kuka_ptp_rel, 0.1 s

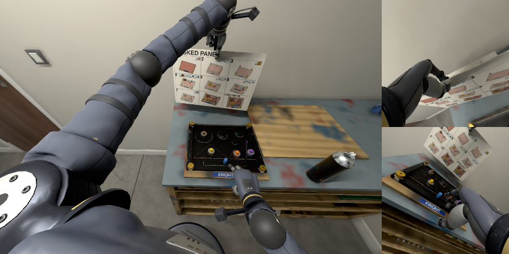R joints 6 31 -56 137 -15 -69 44, 373 -29 950, 31 14 -94, 86 38 34, 52, tips 15 18 124, 23 102 125, 6 68 125, -10 40 66, -21 39 60. L joints 93 17 -63 49 43 -86 46, 763 217 1238, 4 2 -100, -92 -39 -5, 0, tips 13 -36 123, 23 -48 125, 6 -50 123, -10 -43 56, -22 -41 51. Torso joints 789. Base. Head 26 49. Camera 121 34 1497, 59 29 -75, 44 -90 0

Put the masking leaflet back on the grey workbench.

R: GRIP(47.9)
R: SET_thumb({thumb_x 0.0, thumb_y 0.9, thumb_z 0.0})
R: SET_middle({middle_x 0.0, middle_y -1.6, middle_z 0.0})
